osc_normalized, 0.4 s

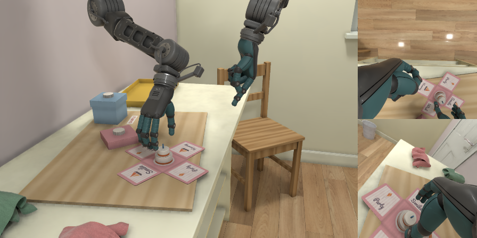R 347 -53 82, -5 4 -100, 90 -43 -6, 70, tips 15 4 125, 21 89 126, 4 89 125, -12 90 122. L 259 111 201, 37 -78 -50, 21 -45 87, 0, tips 33 -78 94, 28 -106 124, 5 -40 64, -10 -38 59. Base. Camera 1108 81 448, -92 -11 -38, -10 99 -4

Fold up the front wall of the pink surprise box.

[0.095, -0.081, 0.075, 0.267, 0.280, -0.240, -0.46, 0.000, 0.000, 0.000, 0.000, 0.000, 0.000, 0.000, 0.000, 0.000, 0.000, 0.000, 0.000, -0.058, -0.243, -0.192, 0.000, 0.000, 0.000, 1.00, 0.000, 0.000, 0.000, 0.000, 0.000, 0.000, 0.000, 0.000, 0.000, 0.000, 0.000, 0.000, 0.000, 0.000, 0.000]
